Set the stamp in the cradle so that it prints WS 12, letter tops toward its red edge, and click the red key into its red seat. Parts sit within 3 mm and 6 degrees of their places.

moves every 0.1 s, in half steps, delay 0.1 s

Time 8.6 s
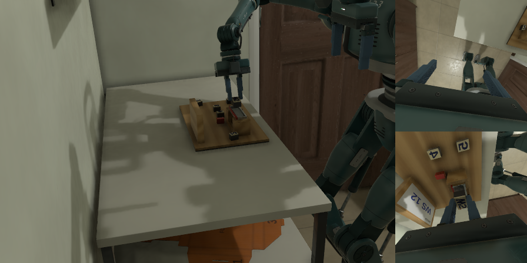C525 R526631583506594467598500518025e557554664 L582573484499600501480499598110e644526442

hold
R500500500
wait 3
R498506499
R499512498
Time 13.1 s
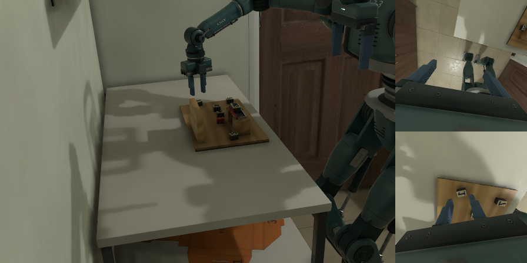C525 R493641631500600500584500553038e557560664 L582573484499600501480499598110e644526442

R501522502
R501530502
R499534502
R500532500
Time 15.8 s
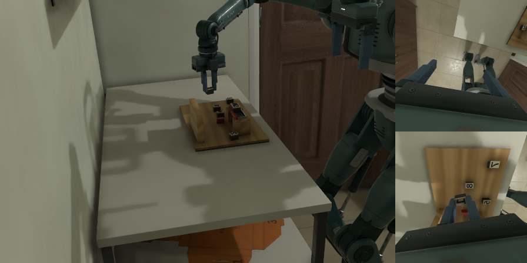C525 R506631610500600501592500539025e556552662 L582573484499600501480499598110e644526442

R551480410498518499500
R551486410501516498500e482476452
R551492410501516498500
R550498414500516500500
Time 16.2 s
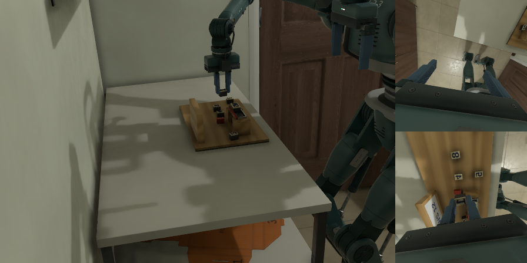C525 R517627590500600501596500527025e553548654 L582573484500600501480499598110e644526442

R546506421498514499500
R535510437498508499500
R524512457
R512512476500502500500
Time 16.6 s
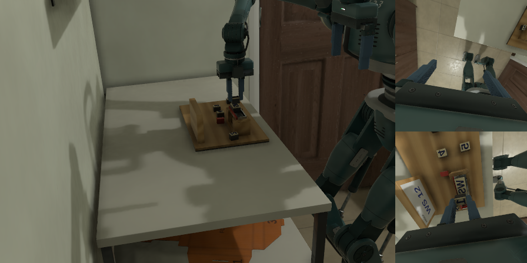C525 R526628575500600500598500519025e549546642 L582573484499600501480499598110e644526442

R505510491
R501508498
hold
hold
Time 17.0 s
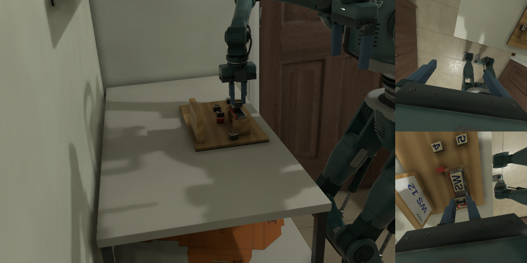C525 R527631573500600500598500518025e548547640 L582573484499600501480499598110e644526442

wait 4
R501506502
R501512504498498499500
R501516504
R499516502
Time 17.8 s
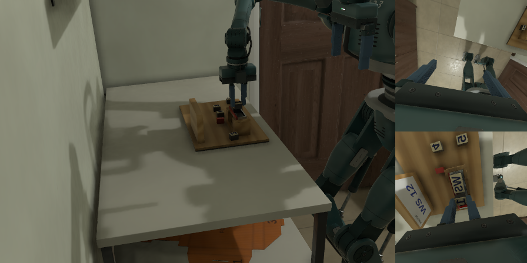C525 R527632573500600499598500519025e548548640 L582573484499600501480499598110e644526442

R500514500
R500512500
R500512500
R499510502
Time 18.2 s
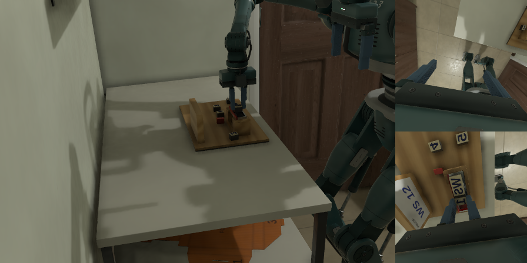C525 R527635574500600499598500519025e548549640 L582573484499600501480499598110e644526442

R499508504
R499506504
R499504502
R499504502
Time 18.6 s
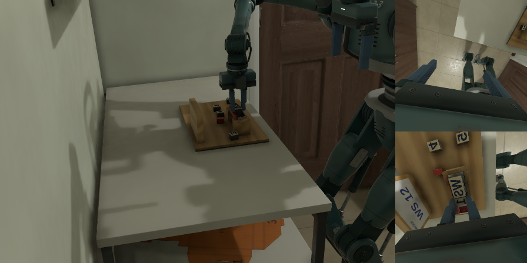C525 R527637574500600499598500519025e548550640 L582573484499600501480499598110e644526442

hold
R499502502
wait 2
R499500502502500501510
hold
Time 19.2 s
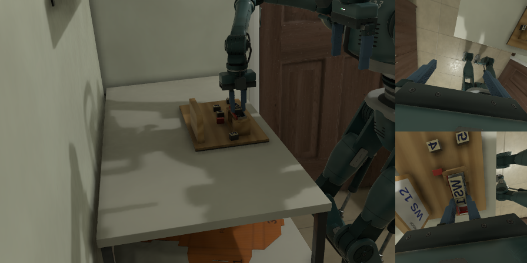C525 R527637574500600499598500519025e548551640 L582573484499600501480499598110e644526442

hold
R500500500
R500488500
R501466498498500499500
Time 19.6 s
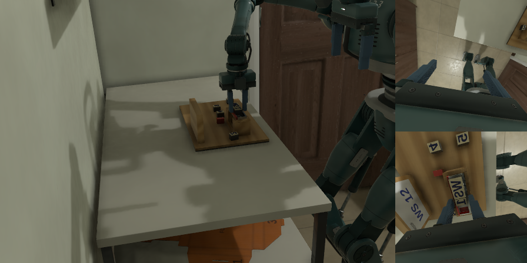C525 R527637574500600500598500519035e548551640 L582573484499600501480499598110e644526442

R498450491498480499495
R494450482500444500500
R491466473500414500500
R485484463500400500500e492502467
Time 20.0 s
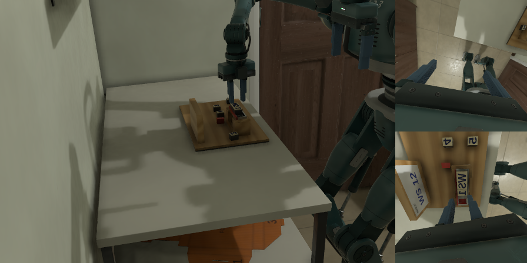C525 R526627572500600499589500545030e548547640 L582573484499600501480499598110e644526442

R485500457500396500500
R483510454502396501500
R483520454499396502500
R483528456499398502500
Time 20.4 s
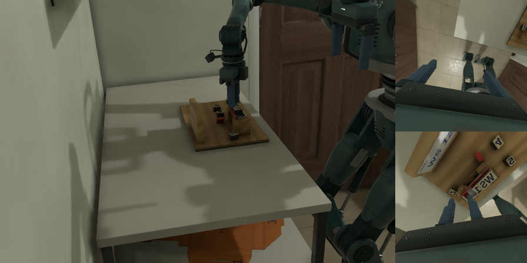C525 R523628562501600500532499595030e546550632 L582573484499600501480499598110e644526442

R486536465499408502500
R490538475500426500500
R493534486500450500500
R497524495499474502500
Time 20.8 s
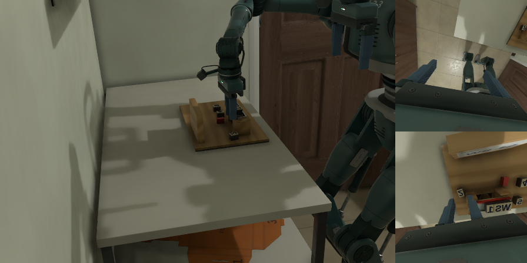C525 R520635555501600501471500596030e544557624 L582573484499600501480499598110e644526442

R500514500499490502500
R500508500
R500504500
hold
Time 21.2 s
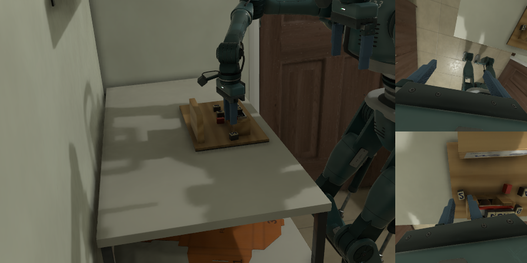C525 R520638555500600500464500593030e544560623 L582573484499600501480499598110e644526442

hold
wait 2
R500510500
R501522498
R501532498
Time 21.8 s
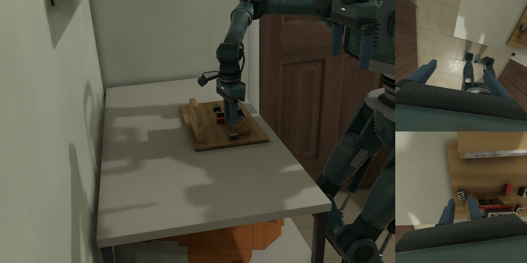C525 R520639555500600500464500593030e544560623 L582573484499600501480499598110e644526442

R501536498
R502538501
R500534500
R500530500
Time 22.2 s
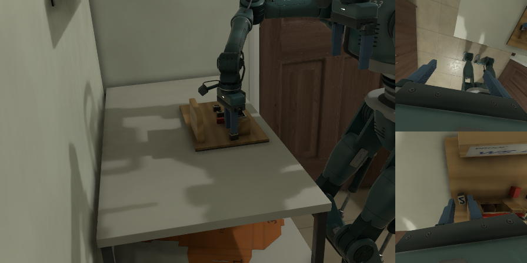C525 R520647555500600500464500593030e544564621 L582573484499600501480499598110e644526442

R500524500e501506496
R500516500
R500508500
R500504500
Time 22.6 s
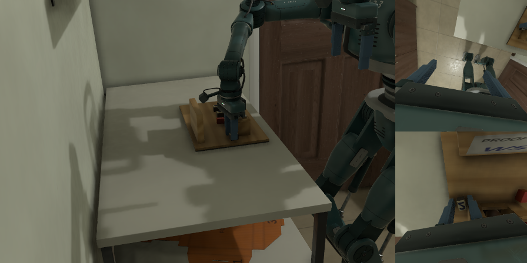C525 R520652555500600500464500593030e544566620 L582573484499600501480499598110e644526442

R500502500
R500500500500500500470
R500500500
hold
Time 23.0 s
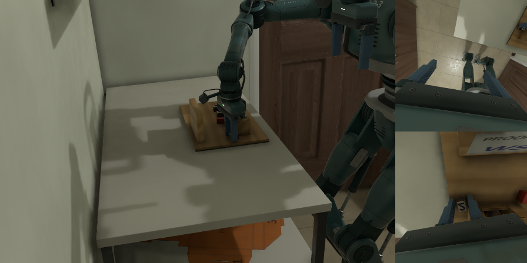C525 R520652555500600500464500593029e544567620 L582573484499600501480499598110e644526442

hold
hold
hold
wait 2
R500476500
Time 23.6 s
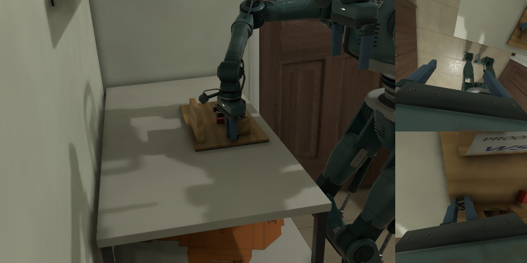C525 R520652555500600500464500593017e544567620 L582573484499600501480499598110e644526442

R500450500
R500426500
R500414500500496500500
R499420498500472500500
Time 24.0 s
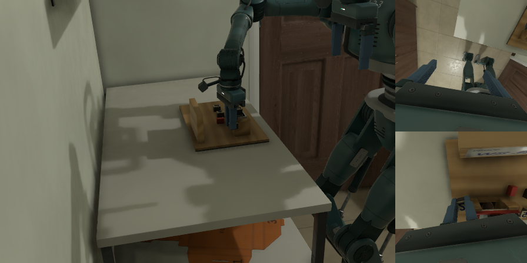C525 R520640555500600500464500593017e544562622 L582573484499600501480499598110e644526442

R495438497501446498500
R491468494501424498500
R489498493500410500500
R487534493500406500500
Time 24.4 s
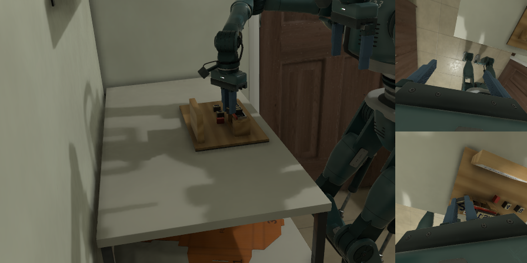C525 R519630554500600500427500569017e545556623 L582573484499600501480499598110e644526442

R489562493500412500500
R493578496500436500500
R497582497499462502500e500538484
R498566499499484502500
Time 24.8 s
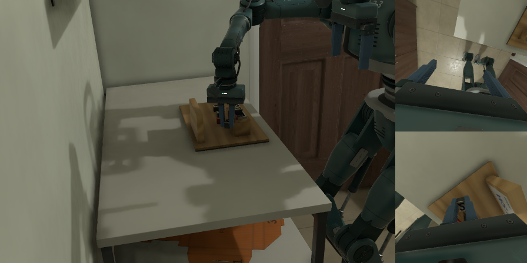C525 R517643553501600500402500520017e544564620 L582573484499600501480499598110e644526442

R500544500
R500526500
R500516500
R500506500500500500500
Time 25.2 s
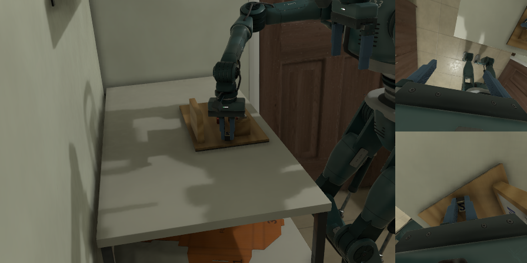C525 R517652552500600500401500516017e544569618 L582573484499600501480499598110e644526442

hold
hold
R499500502500500500510
hold
hold
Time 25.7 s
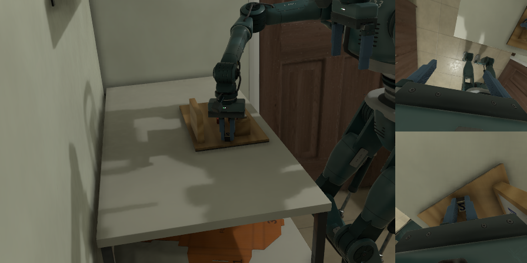C525 R517652553500600500401500516022e544570618 L582573484499600501480499598110e644526442

hold
R500488500500506500511
R501468498500516500500
R500452500500540500500
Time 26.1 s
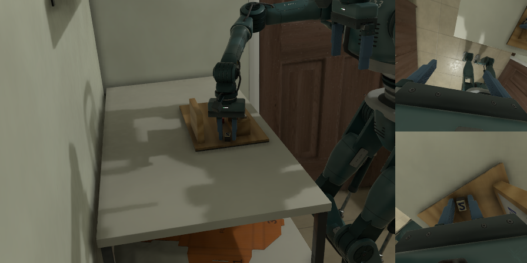C525 R517652553500600500402500517035e544569618 L582573484499600501480499598110e644526442

R499450502500574500500
R499456504500598500500
R498468506498606499500
R498480506499608498500
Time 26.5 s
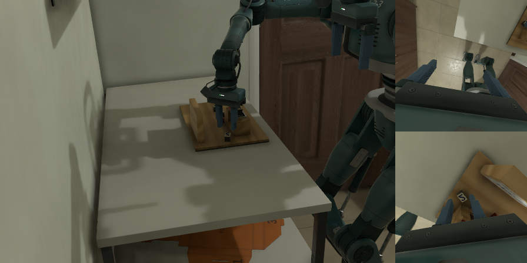C525 R517642553499600500422499562038e544563620 L582573484499600501480499598110e644526442

R500488506501608498500
R501496504500596500500
R499504504500578500500e501490498
R499510502500556500500
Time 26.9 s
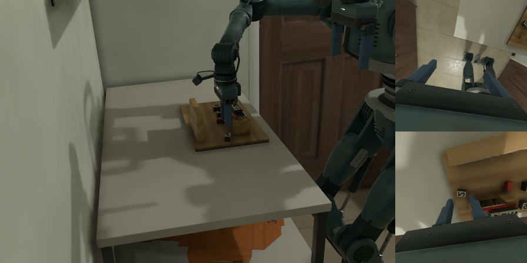C525 R517639554500600500488500599038e544561621 L582573484499600501480499598110e644526442

R500510500500530500500
R500510500500512500500
R500508500
R500504500
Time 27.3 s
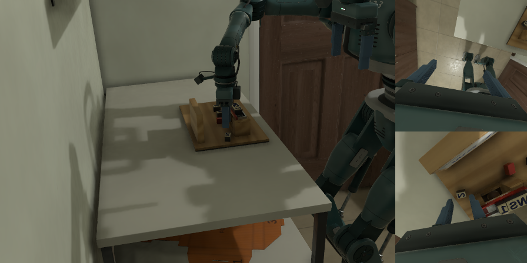C525 R517641555500600500516500599038e544560621 L582573484499600501480499598110e644526442

hold
hold
hold
R500512500
R500522500
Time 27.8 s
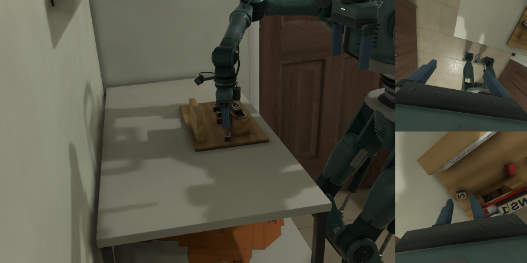C525 R517641555500600500516500599038e544561621 L582573484499600501480499598110e644526442

R501530498
R500534500
R500532500
R500524500
